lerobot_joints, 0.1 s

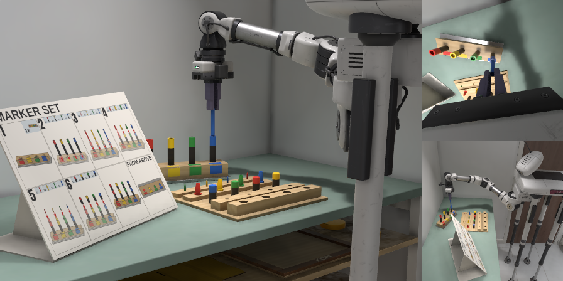R joints 46 107 -83 66 -76 103 -156, 835 -115 201, -1 1 -100, -1 -100 -1, 9. Torso joints 565. Base. Camera -597 1136 429, 74 -65 -17, -66 -76 1
{"j1.pos": 46.0, "j2.pos": 107.1, "j3.pos": -83.0, "j4.pos": 66.5, "j5.pos": -75.9, "j6.pos": 103.3, "j7.pos": -156.5, "grip.pos": 8, "t1.pos": 565.3, "forward.pos": 0.0, "left.pos": 0.0, "turn_left.pos": 0.0}

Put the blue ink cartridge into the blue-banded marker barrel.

{"j1.pos": 46.2, "j2.pos": 106.7, "j3.pos": -83.2, "j4.pos": 67.0, "j5.pos": -76.1, "j6.pos": 102.9, "j7.pos": -156.3, "grip.pos": 7, "t1.pos": 565.3, "forward.pos": 0.0, "left.pos": -0.1, "turn_left.pos": 0.0}
